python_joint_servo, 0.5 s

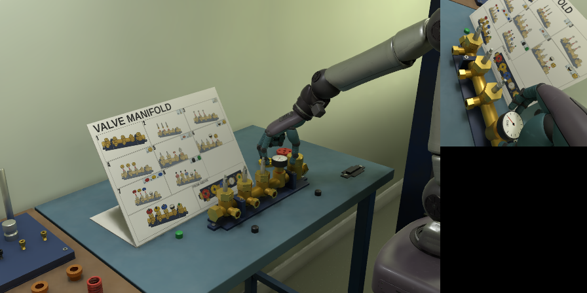R joints 17 11 8 109 39 42 -75, 501 20 102, 0 -1 -100, 77 64 -1, 52, tips 15 13 125, 23 80 126, 7 80 126, -10 40 66, -21 40 59. Torso joints 604. Base. Camera -217 966 632, 65 -65 -38, -71 -70 -1
arm.servo_j([0.295, 0.184, 0.139, 1.904, 0.688, 0.727, -1.305])
arm.gripper.move(0.052)
arm.move_thumb(0.015, 0.013, 0.125)
arm.move_index(0.023, 0.080, 0.126)
arm.move_middle(0.007, 0.080, 0.126)
arm.move_ring(-0.010, 0.040, 0.066)
arm.move_little(-0.021, 0.040, 0.059)
torso.move(0.604)
base.move(0.000, 0.000, 0.000)

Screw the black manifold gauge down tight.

arm.servo_j([0.369, 0.521, 0.278, 1.462, 0.460, 1.458, -2.081])
